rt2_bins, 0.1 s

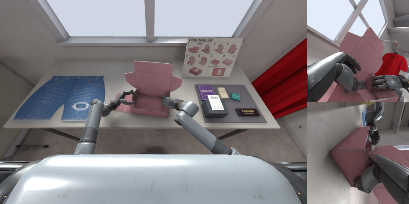R 503 -107 42, 66 -11 -74, 22 97 4, 17, tips 16 34 122, 25 68 125, 6 67 124, -14 64 121. L 498 125 92, -7 -98 -16, -92 13 -38, 32, tips 17 -23 123, 26 -71 125, 6 -71 125, -15 -71 121. Base. Camera 116 0 668, 53 0 -85, 0 -100 0

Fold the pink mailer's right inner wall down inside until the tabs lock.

0 128 128 128 128 128 128 252 128 129 128 128 127 128 128 127 127 128 128 128 128 128 128 128 128 128 154 128 128 128 128 128 128 128 128 128 128 128 128 128 128 128
